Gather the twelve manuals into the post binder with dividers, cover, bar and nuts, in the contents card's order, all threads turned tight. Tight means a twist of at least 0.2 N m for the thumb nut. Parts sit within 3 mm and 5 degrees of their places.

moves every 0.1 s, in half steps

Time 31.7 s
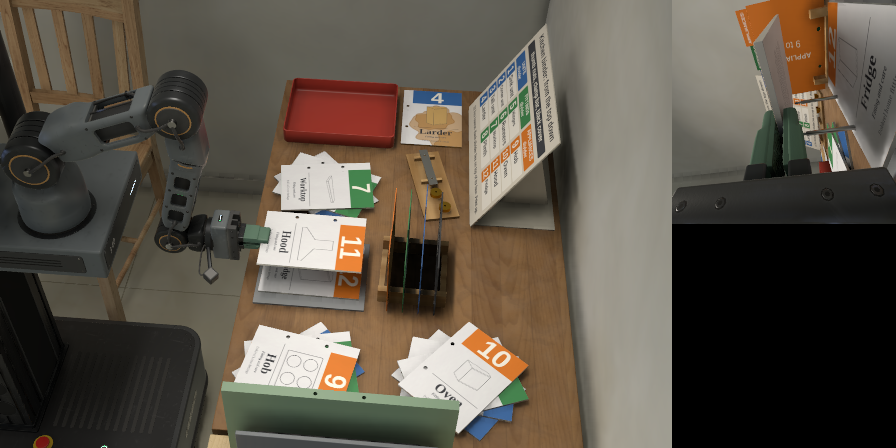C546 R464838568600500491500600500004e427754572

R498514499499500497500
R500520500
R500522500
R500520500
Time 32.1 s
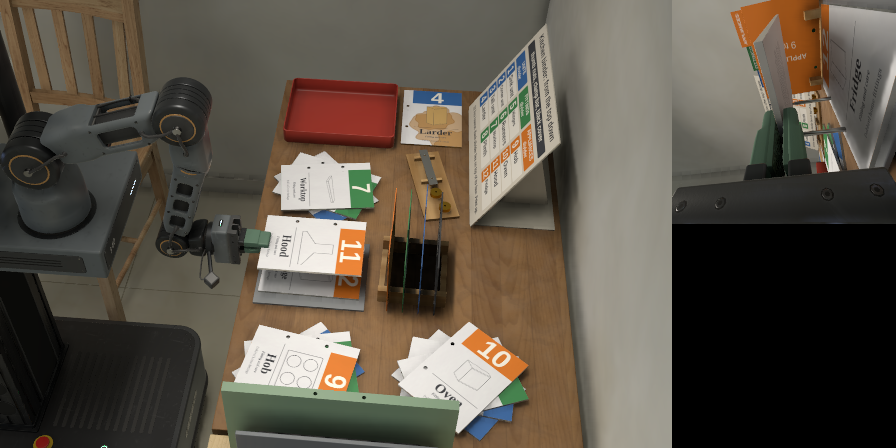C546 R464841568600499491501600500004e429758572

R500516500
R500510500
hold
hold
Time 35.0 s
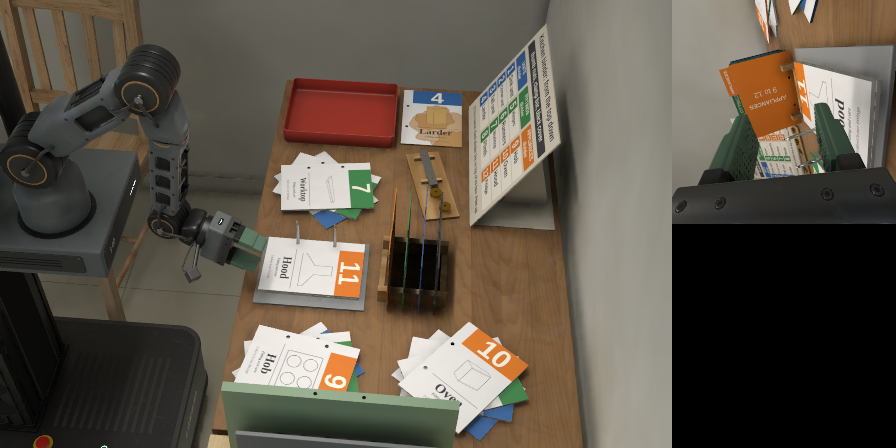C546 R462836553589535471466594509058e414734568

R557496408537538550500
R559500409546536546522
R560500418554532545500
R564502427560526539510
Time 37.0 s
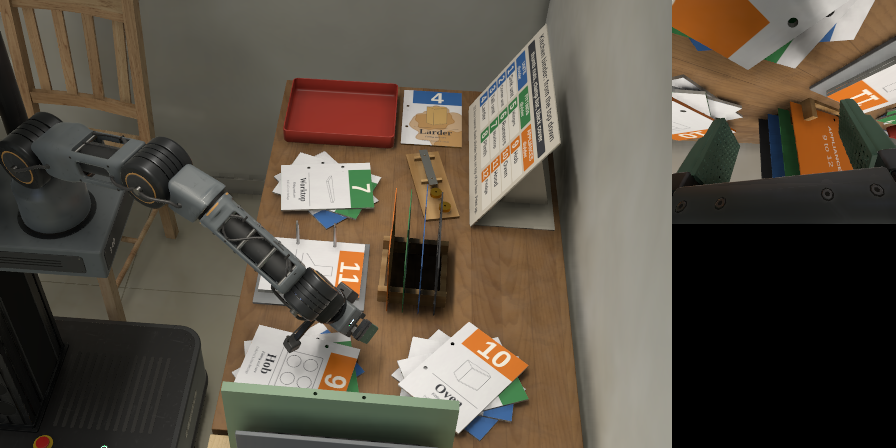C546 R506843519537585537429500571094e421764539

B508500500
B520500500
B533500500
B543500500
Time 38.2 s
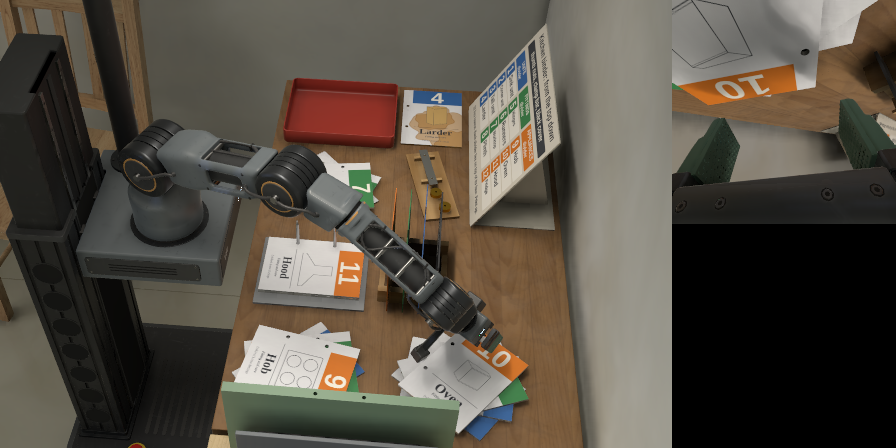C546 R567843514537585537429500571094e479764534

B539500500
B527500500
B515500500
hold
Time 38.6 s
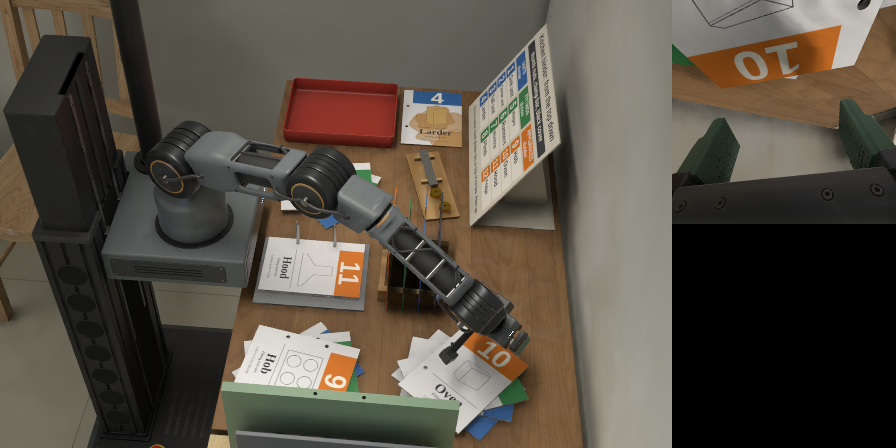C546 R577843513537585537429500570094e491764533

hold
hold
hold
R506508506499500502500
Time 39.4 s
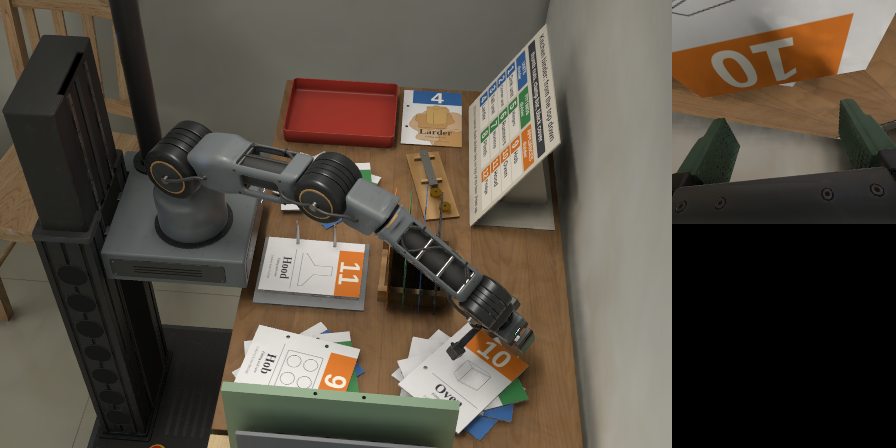C546 R581850519534588534429500570094e495770536

R516544520
R499530502
R488514485500504500500
R484504466500518500500
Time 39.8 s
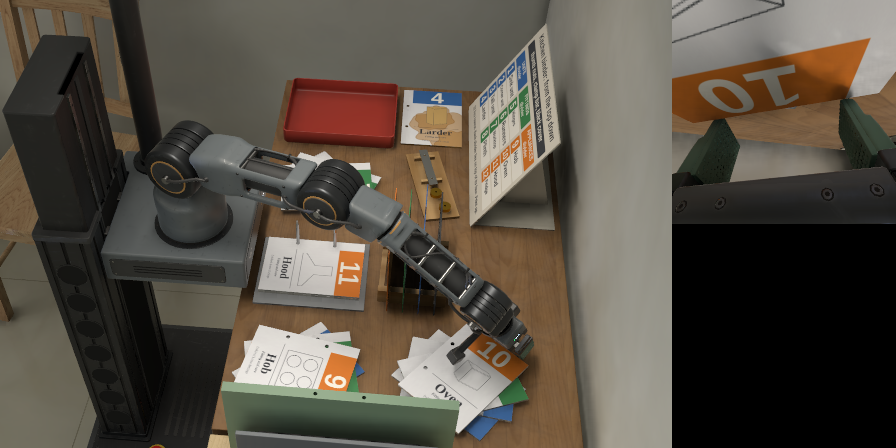C546 R581856519534588533431500572094e496775537

R481502452500534500500
R478500443499544502500
R475500439499550502500
R471500438500552500500
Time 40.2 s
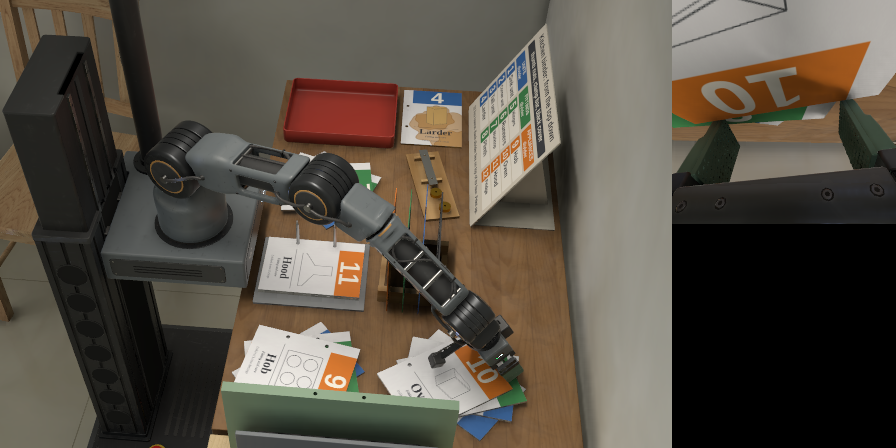C546 R576856507543588520458500591094e493768533

R467500441500552500500
R465500444500550500500
R460500448499548502500
R452500452499546502500
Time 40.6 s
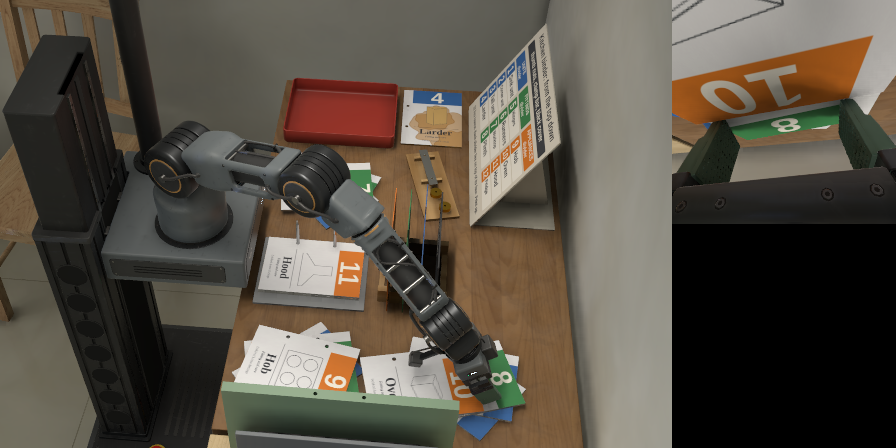C546 R568856495547588503494500600094e489761531

R446500463500540500500
R431500482500524500500
R417502503
R410500514499502502500
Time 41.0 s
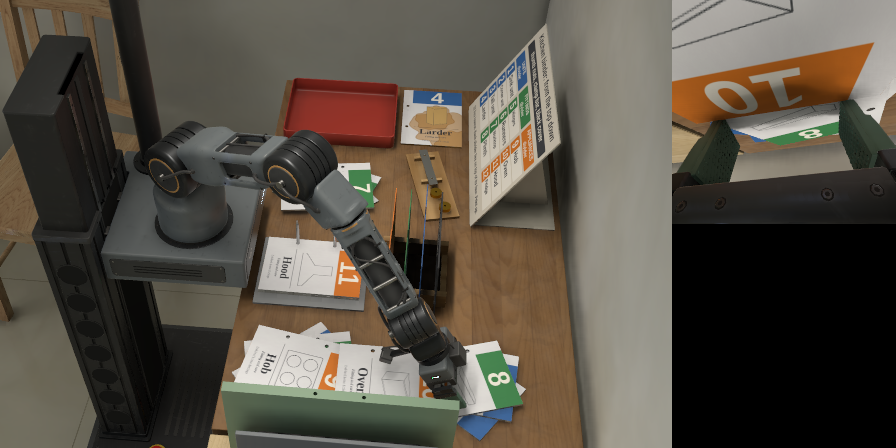C546 R553856492547588496509500600094e483752529

R409502515
R409500515500500500500
R409502515
R409502515
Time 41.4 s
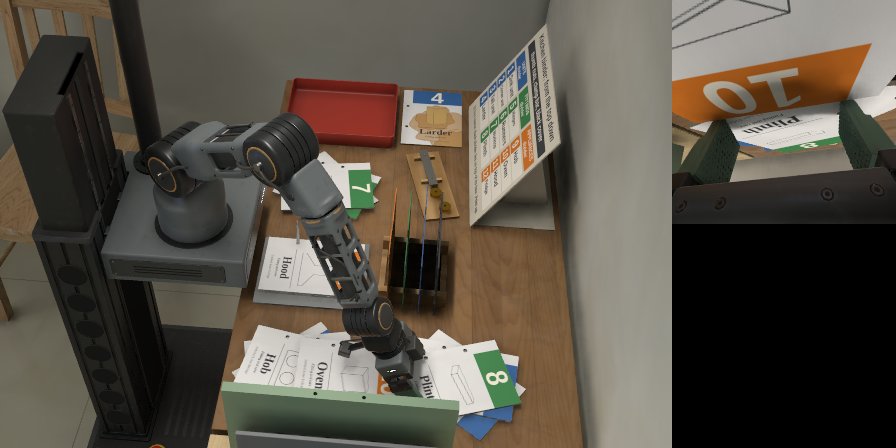C546 R533856495547588495509500600094e476742529

R409502515
R411500516
R412500515
R409502515
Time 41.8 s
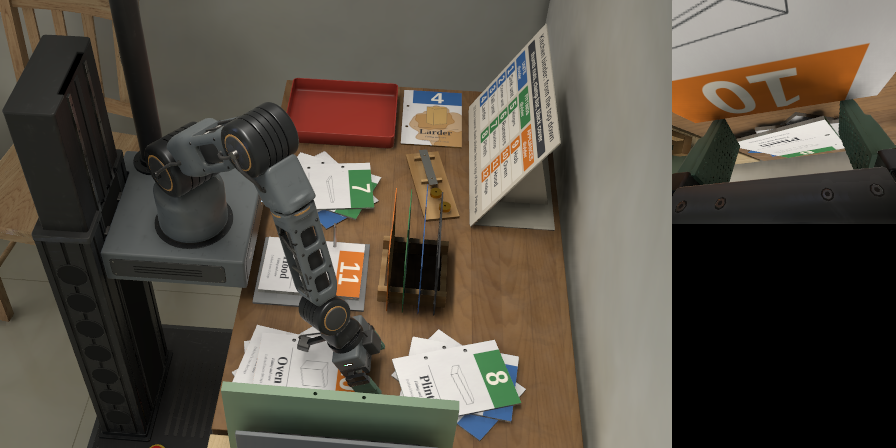C546 R514856498547588496509500600094e467735527

R410502514
R415502514
R425502513
R446502510
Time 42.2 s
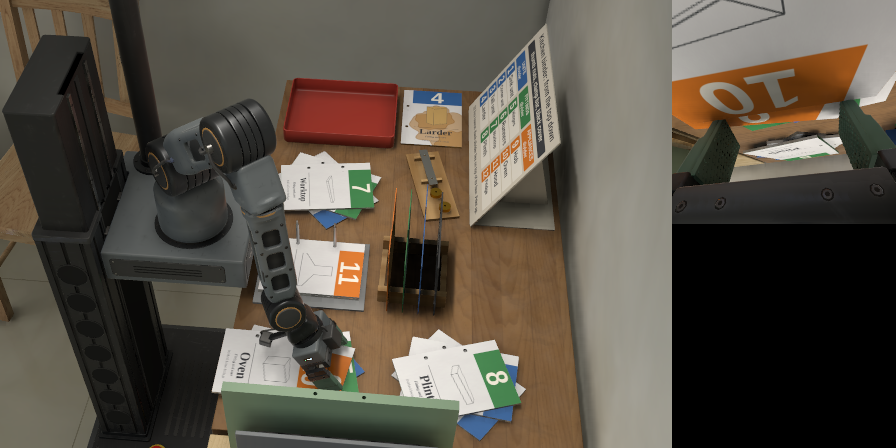C546 R497856501547588496509500600094e459731525

R467500507
R486490503
R497478501
R503458499
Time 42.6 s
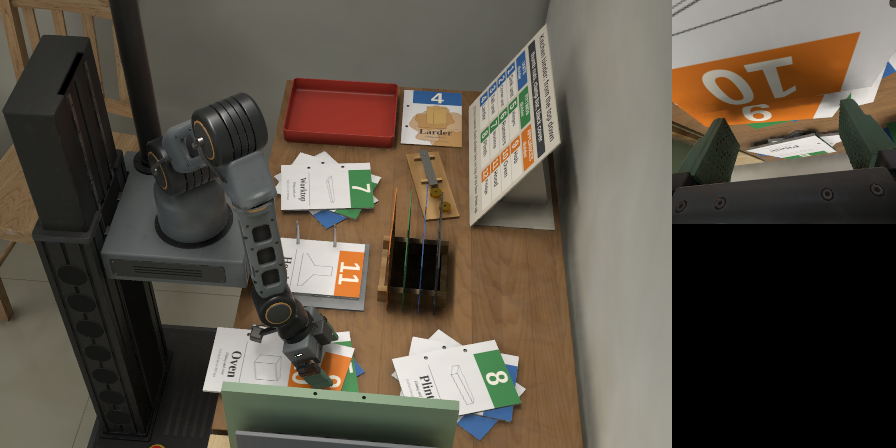C546 R494852502547588496509500600094e456729526

R504446500
R504452500
R503468499
R501486498
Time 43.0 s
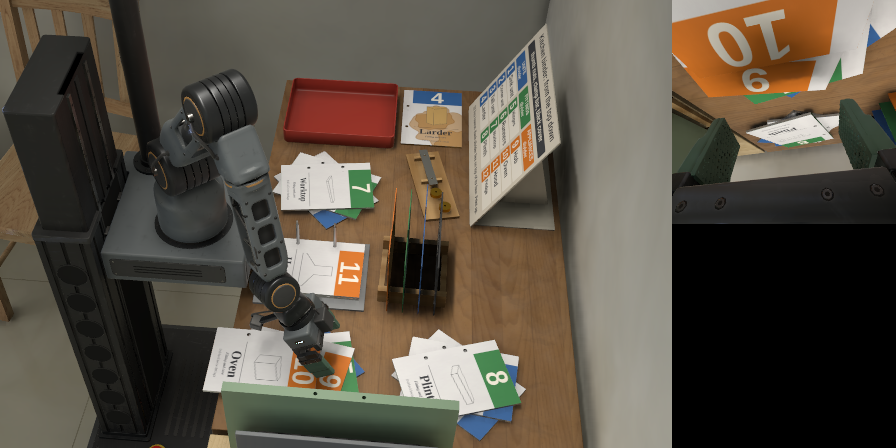C546 R495843502546588496509500600094e452722533

hold
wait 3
R502498501
hold
R502500501
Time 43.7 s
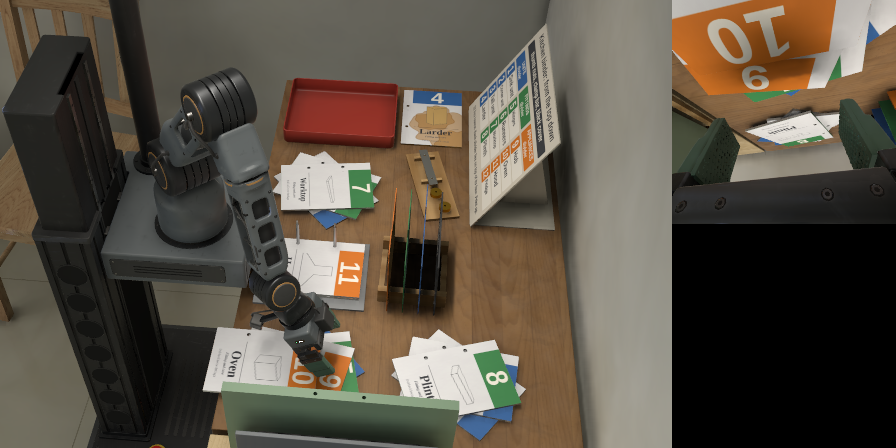C546 R495843502547588496509500600094e452722533

hold
hold
hold
B497500501
B489500501
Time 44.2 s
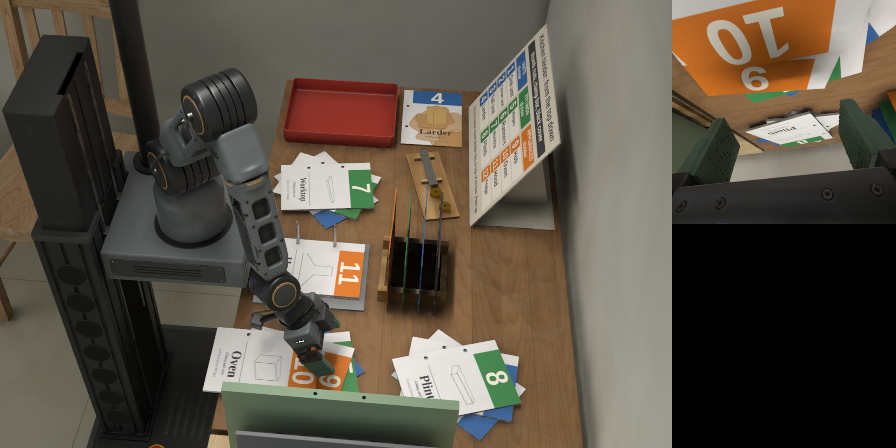C546 R494843502546588496509500600094e452722533

B477500500
B464500500
B454500500
B446500500
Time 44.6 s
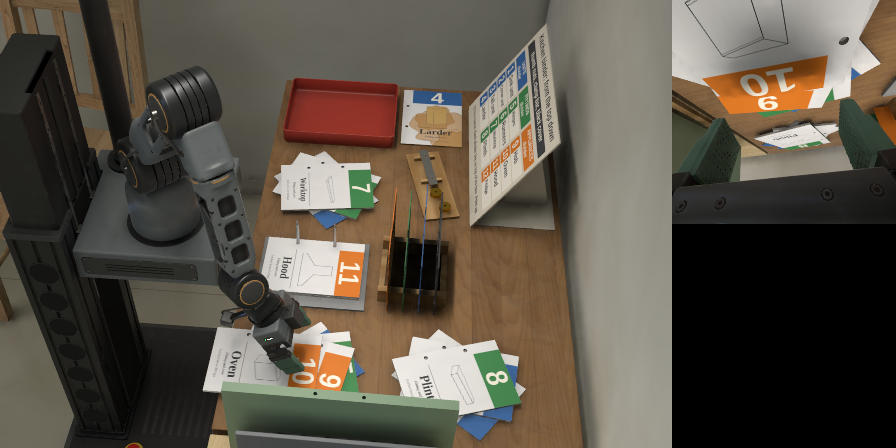C546 R478843503546588496509500600094e438722534

B440500500
B435500500
B434500500
B436500500
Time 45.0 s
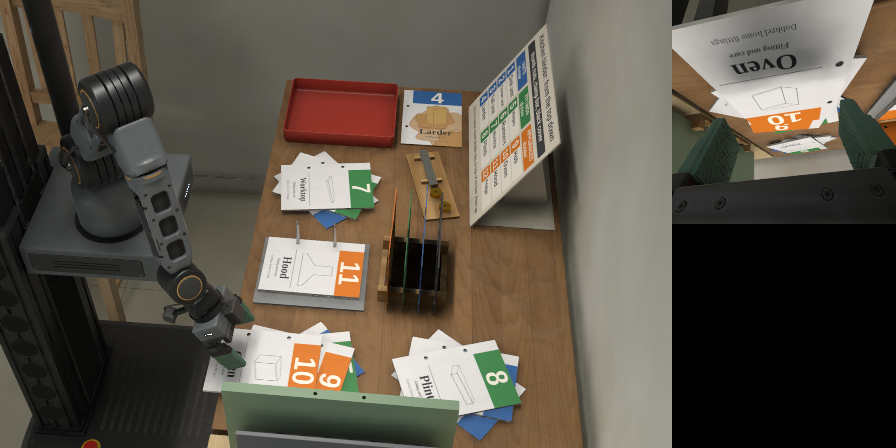C546 R451843506547588496509500600094e411722537

B440500500
B446500500
B455500500
B467500500
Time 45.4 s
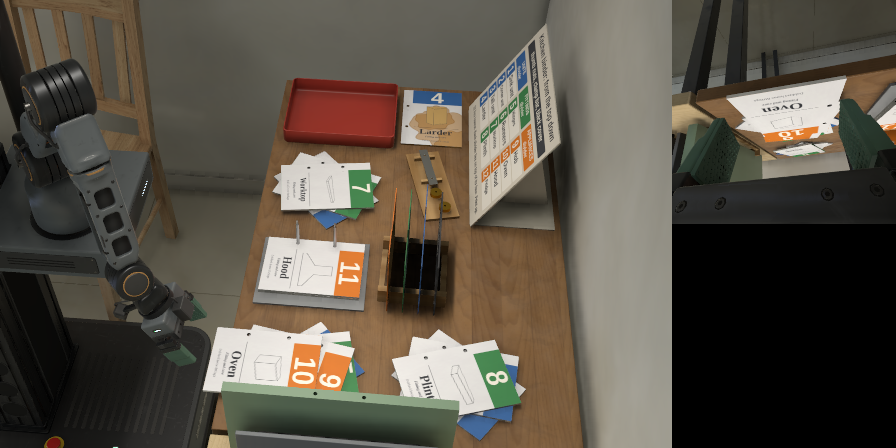C546 R429843508547588496509500600094e388722538

B479500500
hold
hold
hold
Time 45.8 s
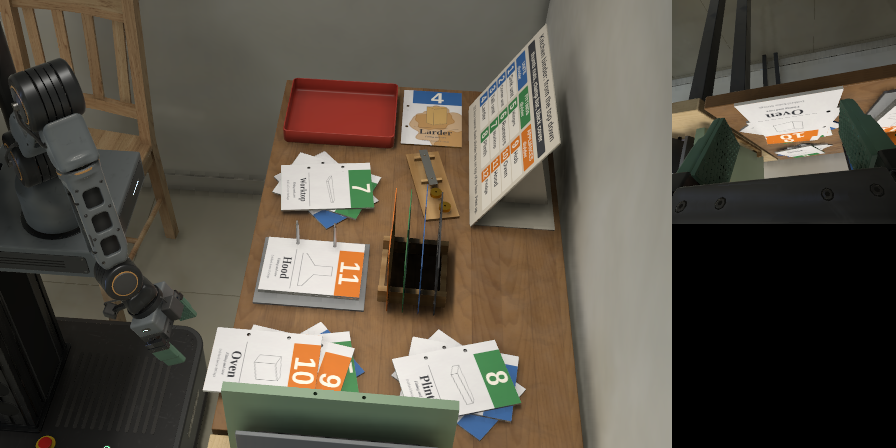C546 R426843508547588496509500600094e383722539

R500500500498498503500 B499500500
R498500499494494506496
R501500498489488510500
R501502498486482515492
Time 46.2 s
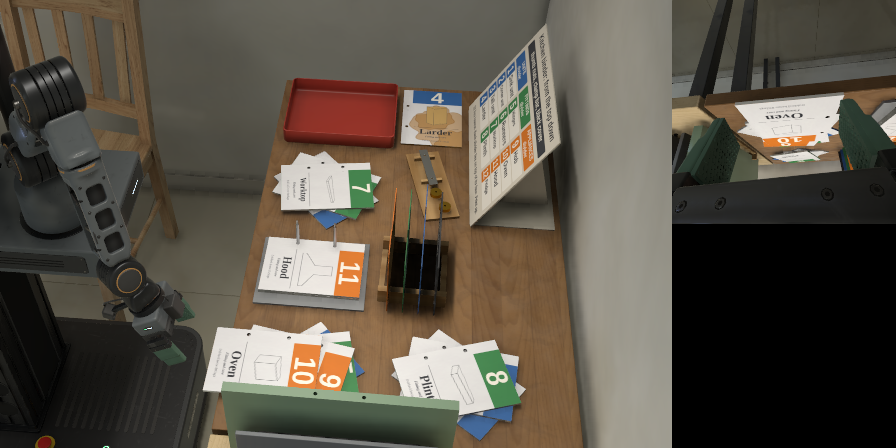C546 R426843508542591494502506600094e383722540

R501502498480474520500
R501502498472468525489
R504502498463462528500
R503502495456456531493
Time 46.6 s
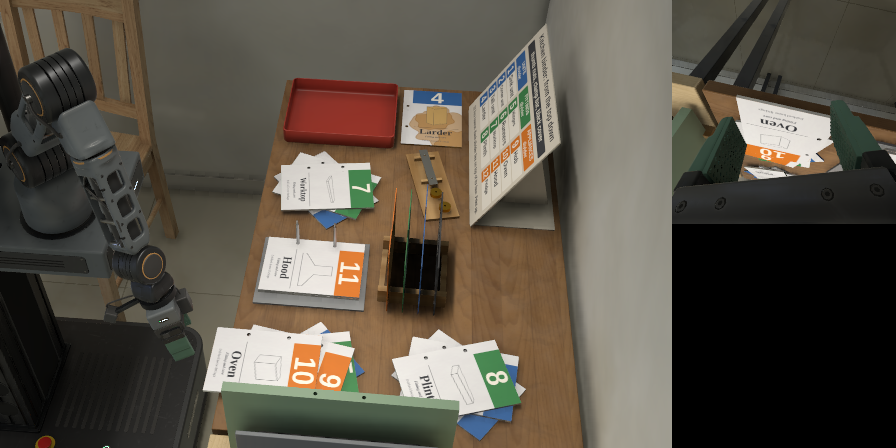C546 R426844507528594481475526593075e386721544

R504500493455454528500
R507498493454456523492
R509500494453454517500
R512502493452450512489
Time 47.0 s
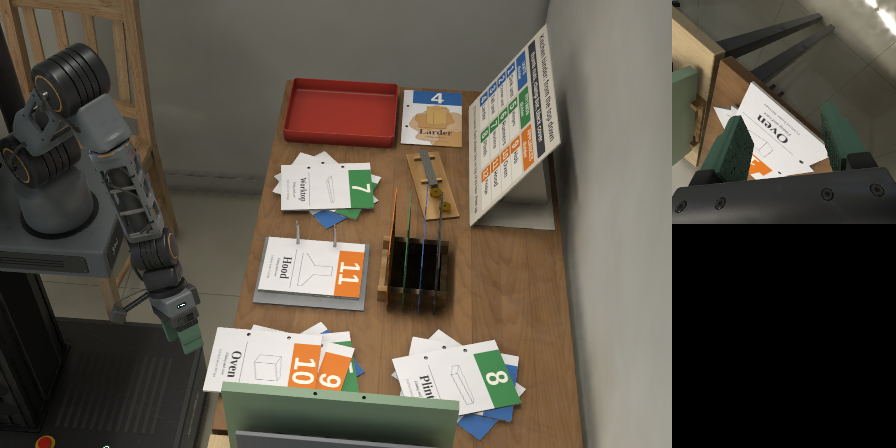C546 R428844505523588458441547565060e391721547

R514502493452446505500
R515504495453444496486
R516506498457442482500
R517508499468444468488
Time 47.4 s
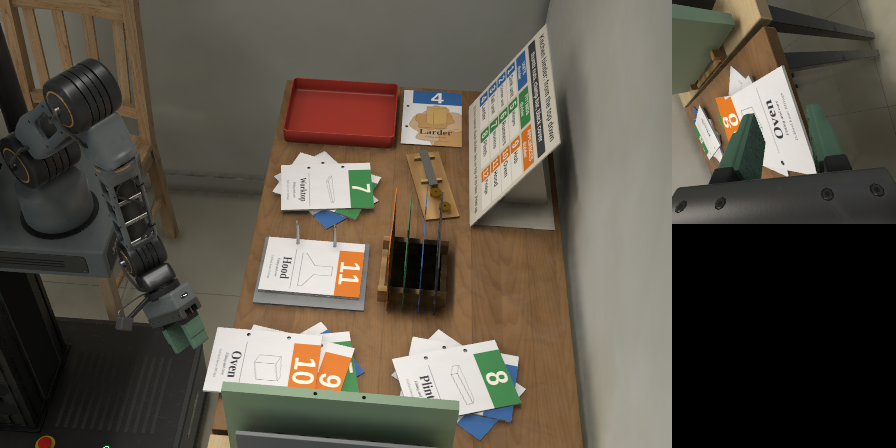C546 R431845505550568446428567518037e395726543

R515510503482448455500
R513510506494454444500
R510506507503458433500
R508504505511460428500
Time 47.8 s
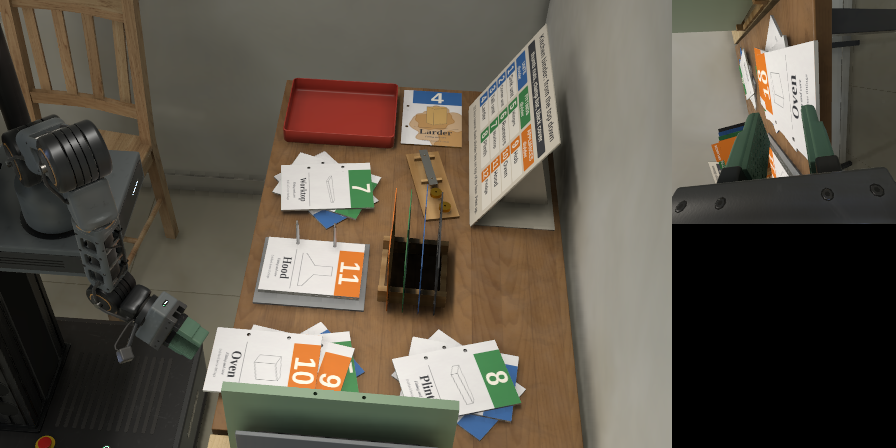C546 R434846506587536467461592496033e393741523

R504502505512464434500
R501500506511468443500
R499502502508476458500
R498508499505484474500
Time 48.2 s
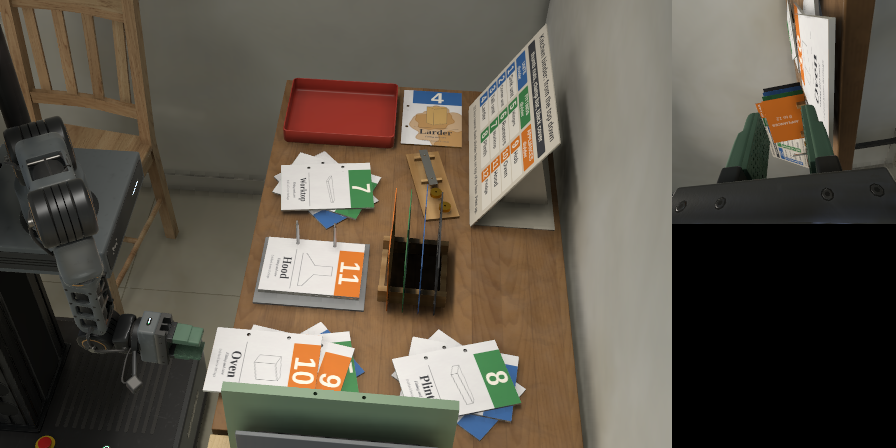C546 R435847507599503489497600500033e387759509

R500508500502492489500
hold
hold
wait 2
R498510499
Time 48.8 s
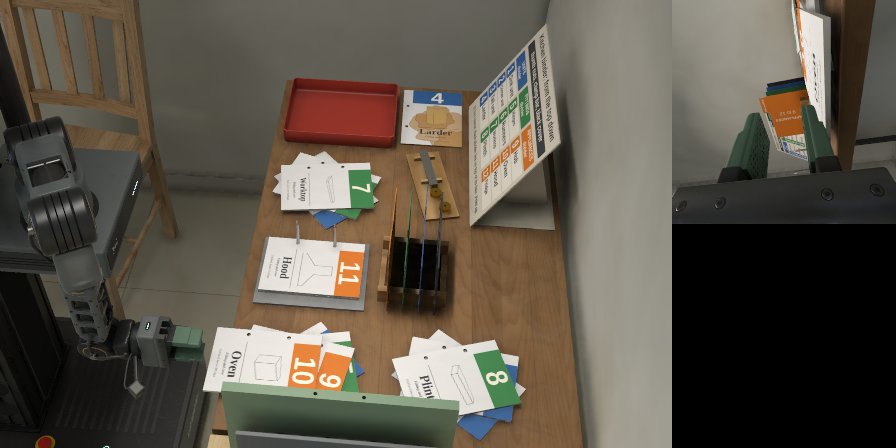C546 R435847507600500491500600500033e387762508

R498522499
R500538500
R503546499
R517538499
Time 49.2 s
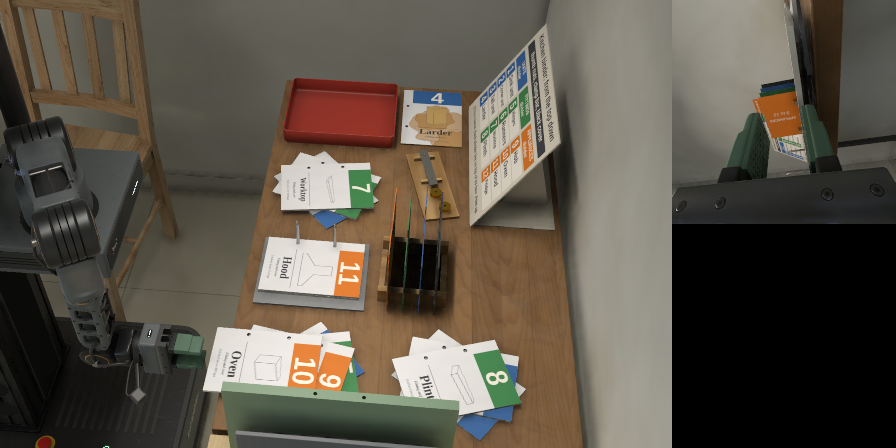C546 R435854507600500491500600500033e388770506

R531522496
R533508497
R525502497
R514500500
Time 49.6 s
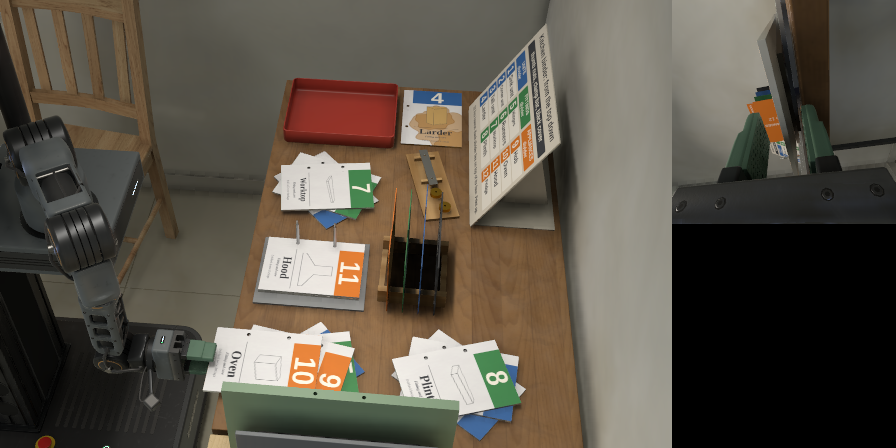C546 R441857507600500491500600500033e393772508

hold
hold
R498498499500500500467
hold
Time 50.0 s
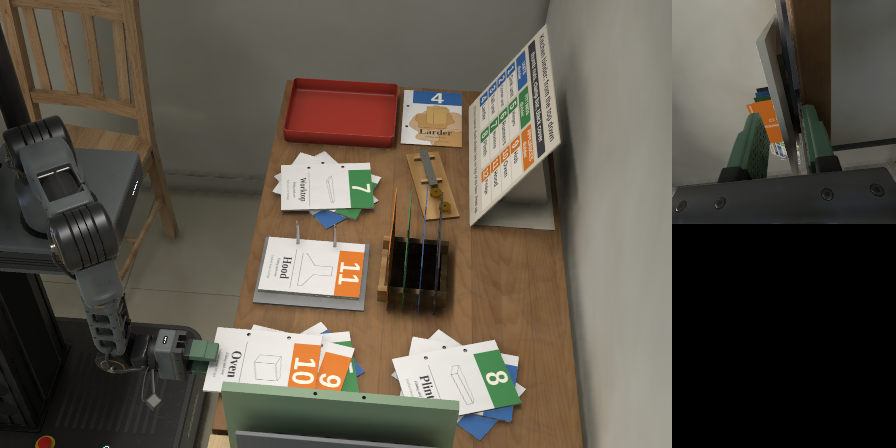C546 R441857507600500491500600500033e393772509

R500500500
hold
hold
hold
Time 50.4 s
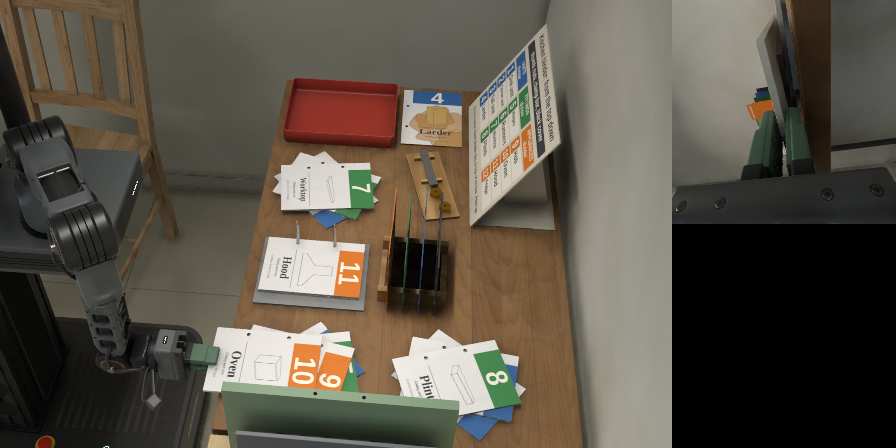C546 R441857507600500491500600500005e393772509

hold
hold
R500498500
R503488499
R504474500
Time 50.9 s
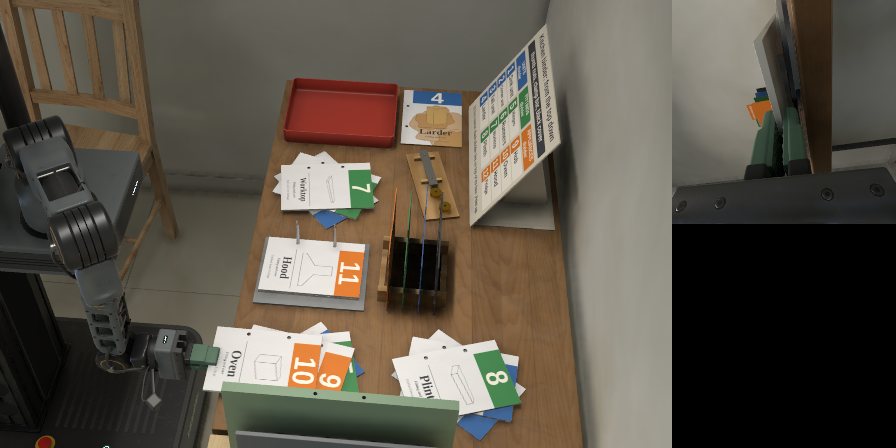C546 R442856507600501491499600500004e393771509

R509450501
R515428507499500497500
R524418530
R532420554
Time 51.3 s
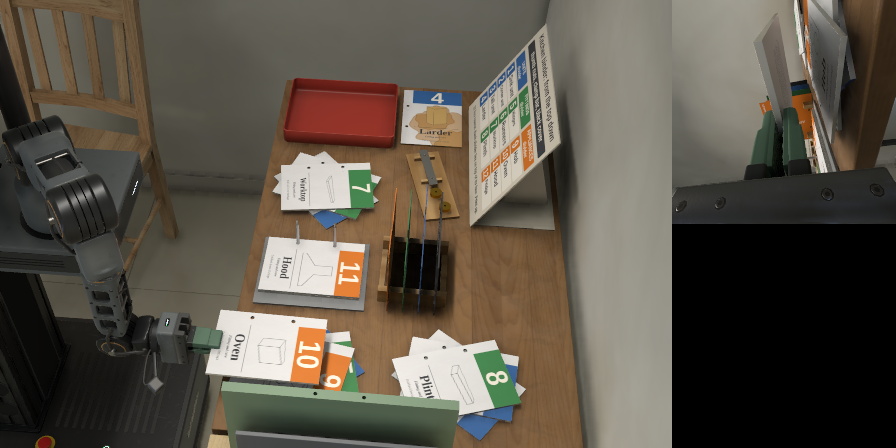C546 R445843509600501490499600500004e395758514

R536446580
R537474598
R536490607
R537496609
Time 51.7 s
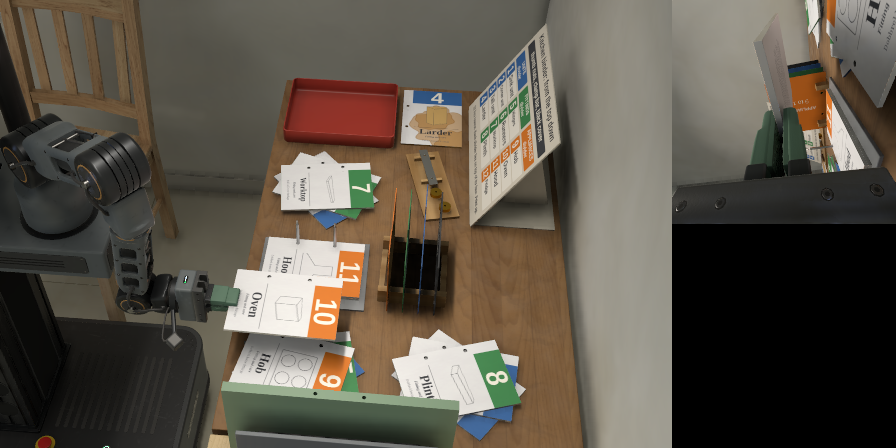C546 R453835529600500490500600500004e408751529

R537498609
R535498608
R533498604
R530500601
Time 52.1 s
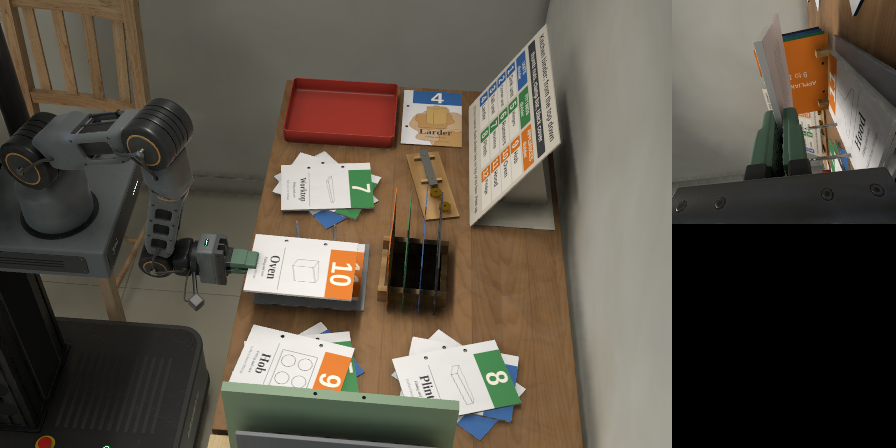C546 R460835552600500490500600500004e423751552

R522506583
R514510564
R506512542
R502510530
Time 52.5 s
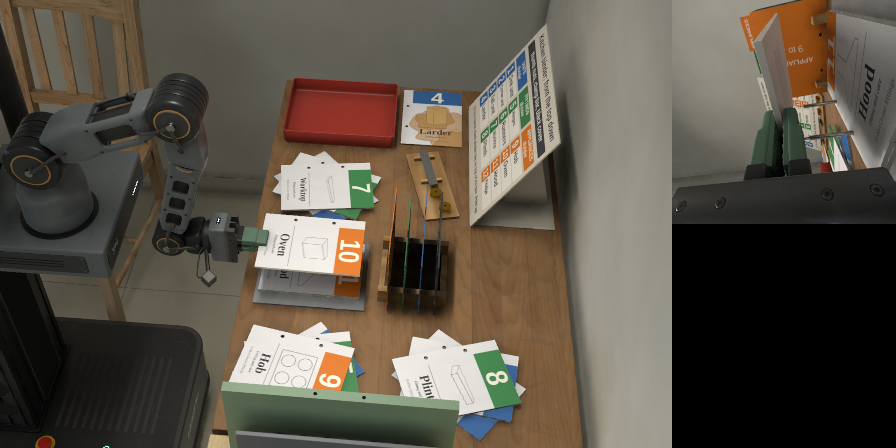C546 R463837566600500491500600500004e428753570

R502506516
R501500506
hold
hold
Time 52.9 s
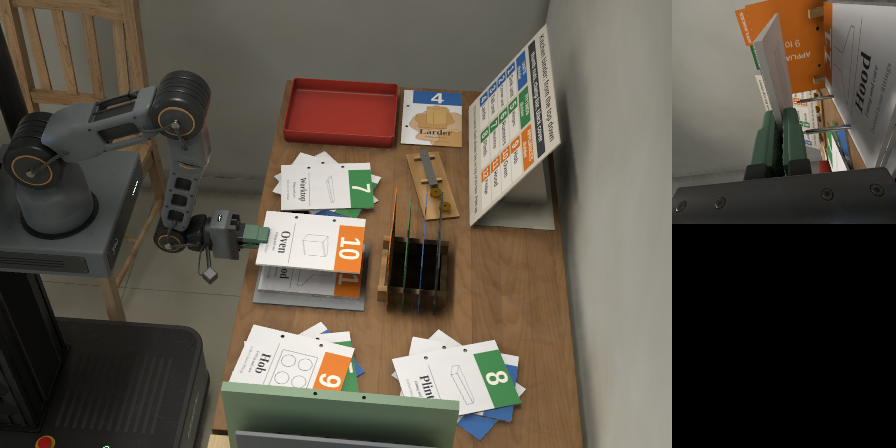C546 R464838568600500491500600500004e428754572

R503506499499498497500
R503514499498498496500
R503520499
R500520500
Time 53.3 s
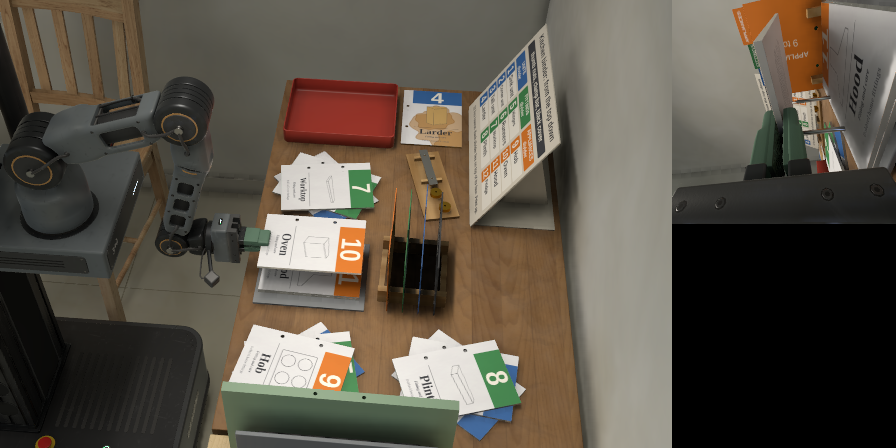C546 R464840568600499492501600499004e430757572

R500520500
R500516500
R500510500
hold
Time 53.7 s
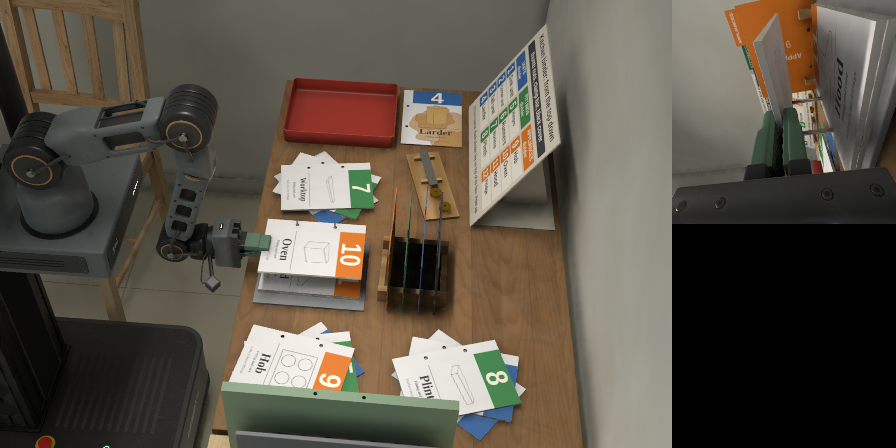C546 R464844568600499492501600499004e431761571

hold
hold
R500504500
R500512500500500500500
R500528500501500503500
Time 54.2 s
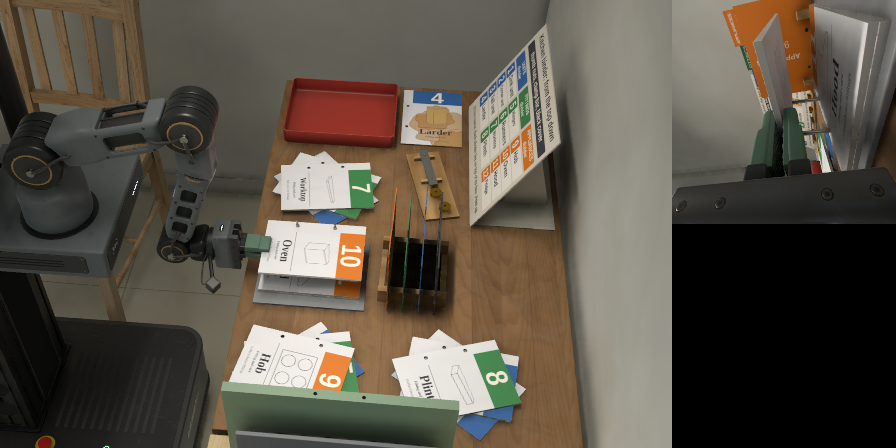C546 R464845568600499492501600499004e431762571

R500540500500500507500
R500538500500500507500
R500528500501500506512
hold
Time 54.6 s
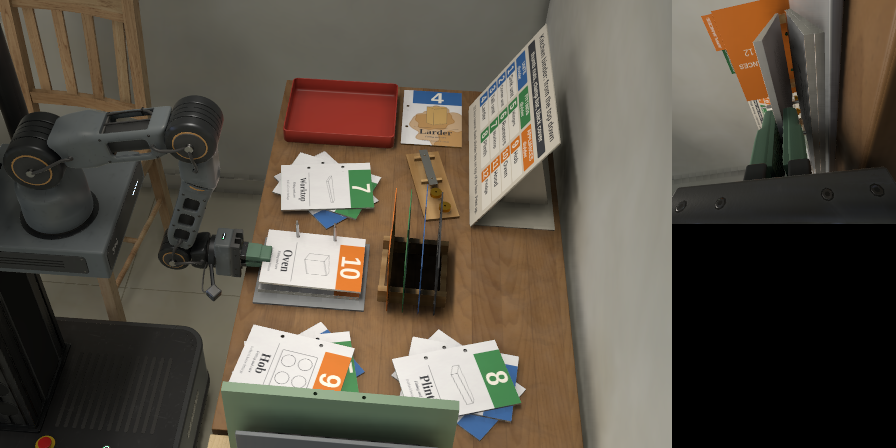C546 R464853568600504492496600500004e433768571

R500498500
R498494499
hold
R496498500
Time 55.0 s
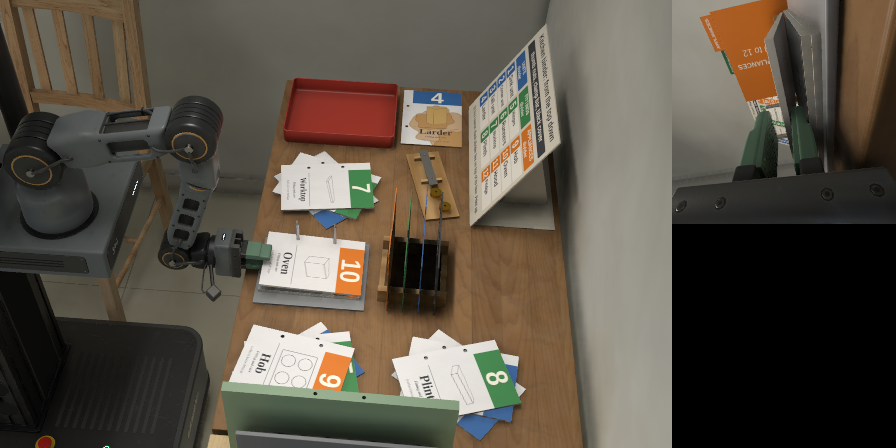C546 R464852568600504492496600500016e433767571

R490498501
R479500503
R470500502
R470500502
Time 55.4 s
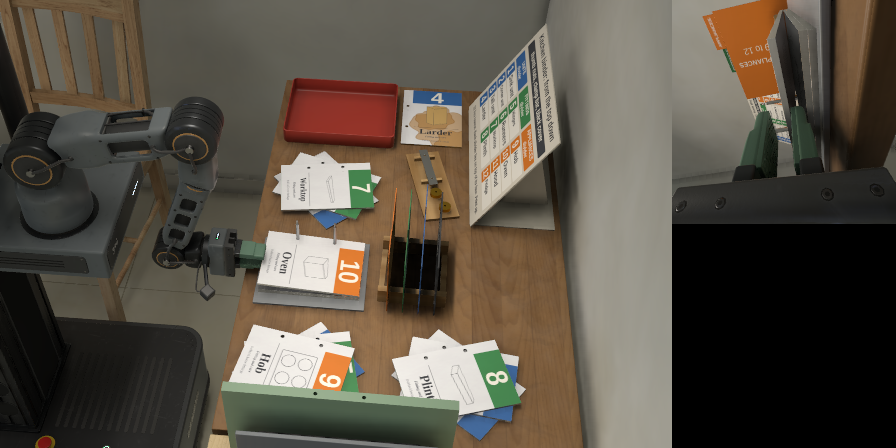C546 R460852569600504492496600500016e433768571

R477498502
R487494499500500500503
R495484492500500500509
R500468486500502500500
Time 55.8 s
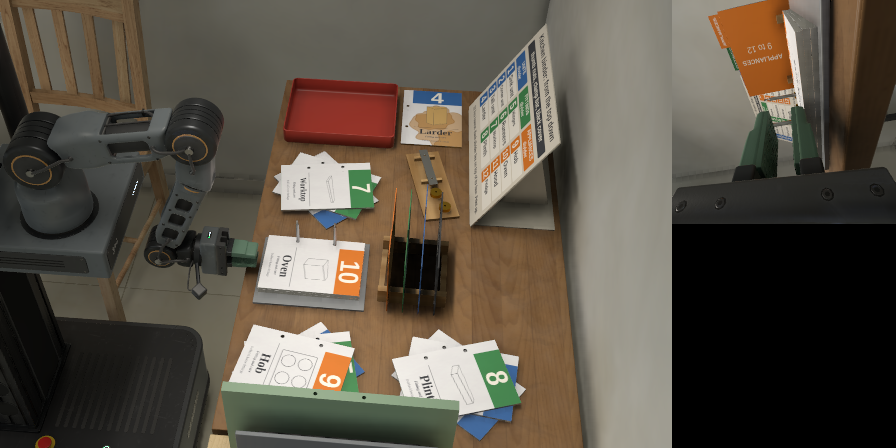C546 R457851568600504492496600500021e433768570

R500452478502504501516
R502440463511514509500
R509436446524524518517
R523448420539536525500
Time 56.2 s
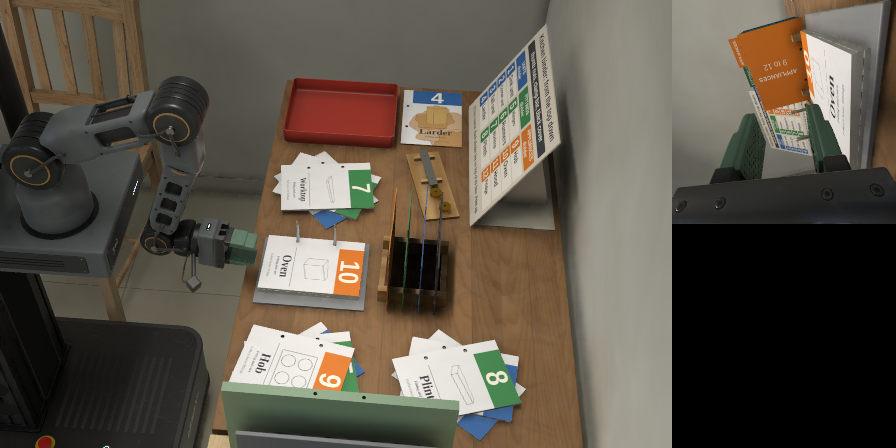C546 R458839561598512483489599509045e426750567

R535470394548544529520
R542486384556548527500
R544496388559550524519
R545498393558550521500
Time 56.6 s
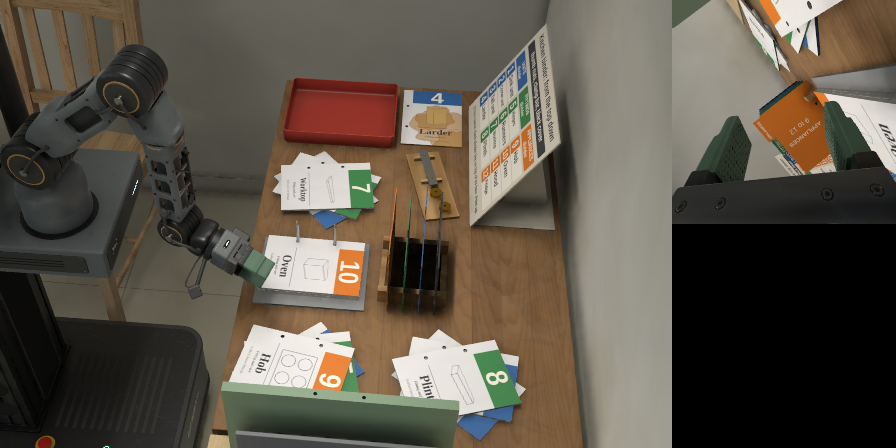C546 R466835537583541462482584551074e410731560

R544500395560548517518
R545500398561548516500
R549504403562548514506
R563514410567548515500
